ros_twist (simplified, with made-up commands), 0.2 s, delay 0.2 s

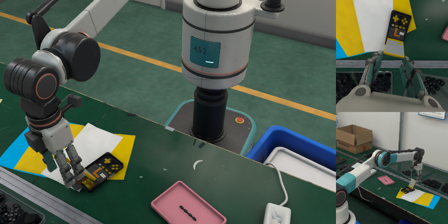R 906 -41 98, -3 1 -100, 27 96 0, 57. Camera 1247 404 711, -67 -34 -66, -45 89 -1

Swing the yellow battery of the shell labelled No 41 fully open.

twist: {linear: {x: 0.050, y: -0.015, z: -0.070}, angular: {x: -0.08, y: -0.23, z: 0.00}}
gripper: {position: 0.056}
